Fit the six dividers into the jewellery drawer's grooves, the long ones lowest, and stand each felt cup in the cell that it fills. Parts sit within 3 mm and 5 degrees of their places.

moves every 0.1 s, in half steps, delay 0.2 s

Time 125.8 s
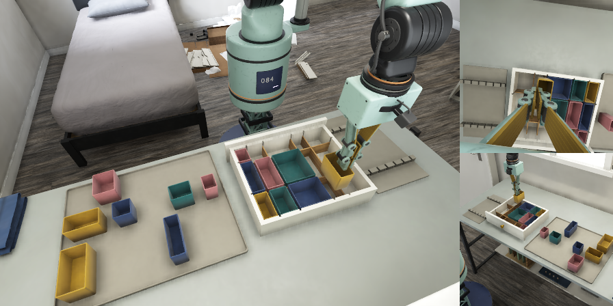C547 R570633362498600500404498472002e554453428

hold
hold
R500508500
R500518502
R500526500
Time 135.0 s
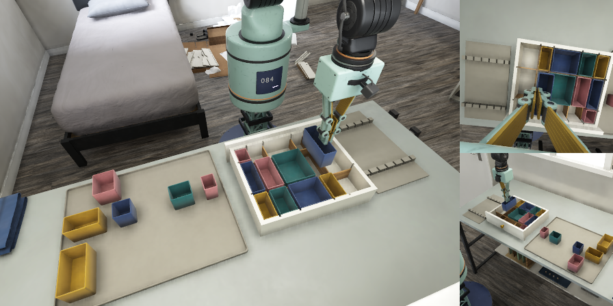C547 R563634387499600500404499472002e551444439

hold
R500508500
R502518500
R502526500
R500528500498500500500
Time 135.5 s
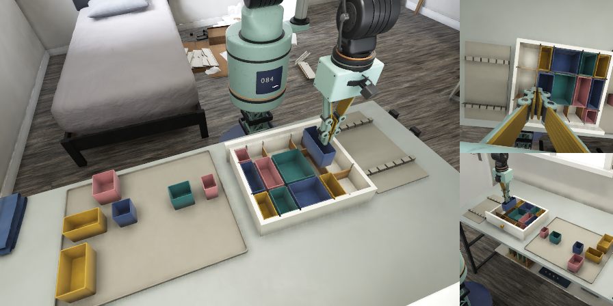C547 R563636387499600500404499472002e551445438

R500532500
R500538500
R500546500
R500554500
R500550500
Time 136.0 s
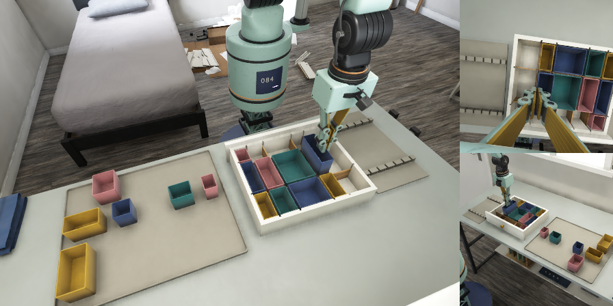C547 R563645387499600500404499472002e553450431

R500540500
R500528502
R500518502500500498510
R500508500500500500507
hold
